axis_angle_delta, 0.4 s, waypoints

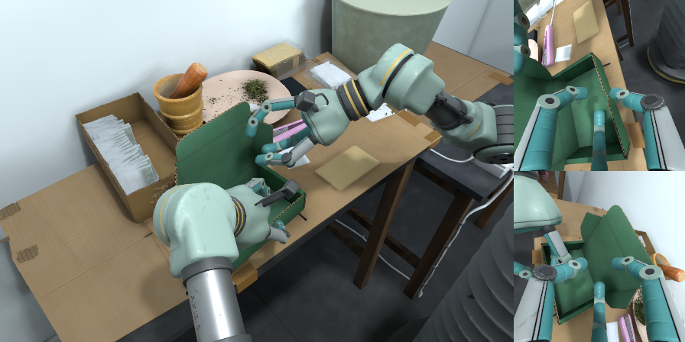R 547 230 176, 52 67 -53, 80 -59 4, 41, tips 0 -29 147, 25 14 147, -25 14 147. L 488 277 80, 21 -63 -75, -97 -19 -12, 38, tips 0 27 147, 24 -14 147, -23 -13 147. Base. Camera 179 539 619, 54 -43 -72, -64 -77 -2

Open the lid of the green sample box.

right position: 0.4 2.4 2.5; rotation: 0.85 0.45 -0.27 17.8; gripper: 4.3; thumb: 0.0 0.0 0.0; index: 0.1 0.1 0.0; middle: -0.1 0.0 0.0
left position: 0.0 -0.1 -3.8; rotation: -0.64 0.66 -0.40 0.3; gripper: 3.2; thumb: 0.0 -0.3 0.0; index: -0.4 0.1 0.0; middle: 0.2 0.2 0.0
base: 0.0 0.0 0.0
